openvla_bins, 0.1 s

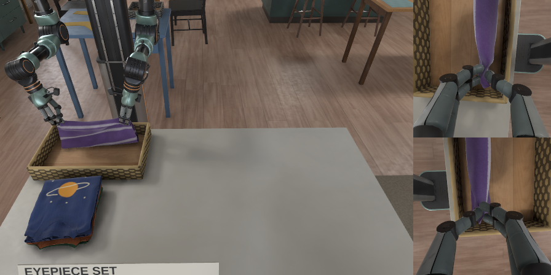R -596 -69 1196, 32 75 58, 2 60 -80, 0, tips 0 -8 145, 12 4 147, -12 8 146. L -332 -72 1200, -32 76 57, -2 -60 80, 2, tips 0 13 145, 12 -5 147, -12 -7 148. Base. Camera 872, 0 -75 -66

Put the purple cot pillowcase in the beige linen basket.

128 128 132 128 128 128 0 128 128 128 128 128 128 128 128 128 128 128 131 128 128 128 0 128 128 128 128 128 128 128 128 128 128 128 128
